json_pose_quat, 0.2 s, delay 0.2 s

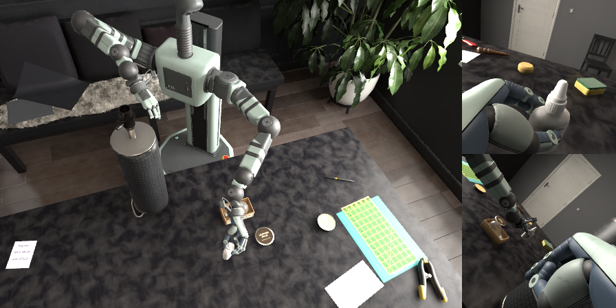R 389 71 275, 8 33 -94, 49 81 32, 0, tips 18 37 67, 14 41 105, 5 37 63, -8 34 56. L 669 523 84, 87 -15 -46, -18 -98 -1, 22, tips 13 -22 105, 19 -56 105, 6 -56 105, -8 -37 47. Camera 1054 625 1200, -56 -20 -81, -42 90 7
{"right": {"position": [0.389, 0.071, 0.275], "rotation": [0.003, -0.255, -0.952, -0.171], "gripper": 0.000, "thumb": [0.018, 0.037, 0.067], "index": [0.014, 0.041, 0.105], "middle": [0.005, 0.037, 0.063], "ring": [-0.008, 0.034, 0.056]}, "left": {"position": [0.669, 0.523, 0.084], "rotation": [0.043, 0.851, -0.079, 0.518], "gripper": 0.022, "thumb": [0.013, -0.022, 0.105], "index": [0.019, -0.056, 0.105], "middle": [0.006, -0.056, 0.105], "ring": [-0.008, -0.037, 0.047]}}

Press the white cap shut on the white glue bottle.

{"right": {"middle": [0.005, 0.036, 0.063]}, "left": {"position": [0.683, 0.546, 0.055], "rotation": [0.002, 0.854, 0.000, 0.519], "gripper": 0.007, "thumb": [0.015, -0.036, 0.101], "index": [0.019, -0.047, 0.104], "middle": [0.005, -0.051, 0.103]}}
